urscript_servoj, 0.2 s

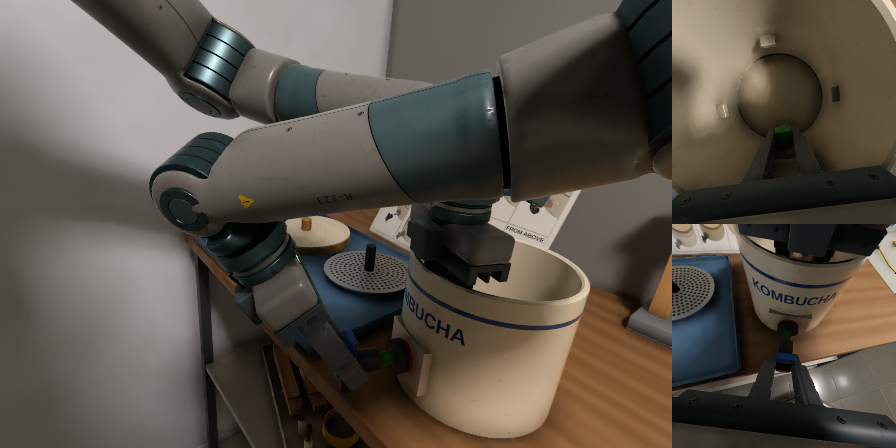R joints 61 -8 -118 99 -143 101 -36, 437 78 53, 50 -23 -83, -42 -91 0, 26. L joints 55 19 -83 93 56 -87 49, 537 32 64, 0 0 -100, -42 -91 0, 30. Torso joints 883. Base. Camera 174 -165 355, 64 68 -35, 74 -67 6
servoj([1.0699, -0.1327, -2.0673, 1.7269, -2.4973, 1.7645, -0.6202]) # right
rq_move(203) # right
servoj([0.9572, 0.3231, -1.4529, 1.6264, 0.9857, -1.5174, 0.8501]) # left
rq_move(196) # left
set_torso([0.883])
set_base([0.000, 0.000, 0.0000])

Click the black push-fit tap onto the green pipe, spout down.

servoj([1.0715, -0.1317, -2.0666, 1.7248, -2.4968, 1.7619, -0.6227]) # right
rq_move(223) # right
servoj([0.9571, 0.3235, -1.4519, 1.6252, 0.9869, -1.5169, 0.8481]) # left
rq_move(255) # left
